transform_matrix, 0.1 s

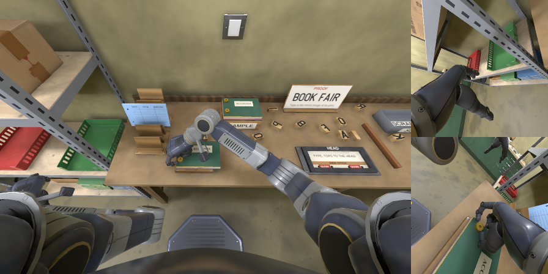R 374 104 55, 0 0 -100, -16 99 0, 9, tips 6 31 106, 30 63 109, 6 45 69, -10 42 62, -22 40 56. L 227 544 85, -7 34 -94, -85 -51 -13, 96, tips 15 12 123, 21 -106 124, 4 -106 125, -13 -107 122, -28 -104 102. Base. Head 0 56. Camera 104 1 628, 56 0 -83, 0 -100 0
right matrix: -0.987 -0.162 -0.004 0.374 -0.162 0.987 0.000 0.104 0.004 0.001 -1.000 0.055; gripper: 0.009; thumb: 0.006 0.031 0.106; index: 0.030 0.063 0.109; middle: 0.006 0.045 0.069; ring: -0.010 0.042 0.062; little: -0.022 0.040 0.056
left matrix: 0.524 -0.849 -0.065 0.227 -0.789 -0.513 0.339 0.544 -0.322 -0.126 -0.938 0.085; gripper: 0.096; thumb: 0.015 0.012 0.123; index: 0.021 -0.106 0.124; middle: 0.004 -0.106 0.125; ring: -0.013 -0.107 0.122; little: -0.028 -0.104 0.102
base: 0.000 0.000 0.000
head: 0.001 0.977

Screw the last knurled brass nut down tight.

right matrix: -0.987 -0.162 -0.004 0.375 -0.162 0.987 0.000 0.104 0.004 0.001 -1.000 0.055; gripper: 0.000; thumb: 0.009 0.039 0.104; index: 0.026 0.055 0.106; middle: 0.006 0.045 0.068; little: -0.022 0.040 0.057
left matrix: 0.524 -0.849 -0.065 0.227 -0.789 -0.513 0.340 0.543 -0.322 -0.127 -0.938 0.085
